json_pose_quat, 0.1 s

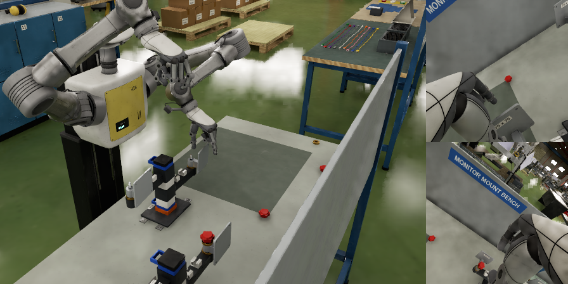R 564 -278 534, 0 -1 -100, 100 0 0, 22, tips 15 24 122, 17 78 123, 7 47 80, -11 43 71. L 495 -16 189, 2 -3 -100, -99 -11 -1, 47, tips 12 -9 136, 16 -98 137, 7 -47 80, -11 -43 71. Base. Camera 1164 -1092 940, -44 75 -50, 86 51 1
{"right": {"position": [0.564, -0.278, 0.534], "rotation": [0.003, 0.706, 0.708, -0.001], "gripper": 0.022, "thumb": [0.015, 0.024, 0.122], "index": [0.017, 0.078, 0.123], "middle": [0.007, 0.047, 0.080], "ring": [-0.011, 0.043, 0.071]}, "left": {"position": [0.495, -0.016, 0.189], "rotation": [0.007, 0.743, -0.669, 0.017], "gripper": 0.047, "thumb": [0.012, -0.009, 0.136], "index": [0.016, -0.098, 0.137], "middle": [0.007, -0.047, 0.080], "ring": [-0.011, -0.043, 0.071]}, "base": [0.000, 0.000, 0.000]}

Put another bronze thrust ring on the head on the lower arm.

{"right": {"position": [0.563, -0.278, 0.534], "rotation": [0.004, 0.706, 0.708, -0.001], "thumb": [0.016, 0.024, 0.122], "ring": [-0.011, 0.043, 0.070]}, "left": {"gripper": 0.073, "thumb": [0.008, 0.010, 0.133], "index": [0.016, -0.112, 0.135], "middle": [0.006, -0.047, 0.080], "ring": [-0.011, -0.044, 0.071]}}
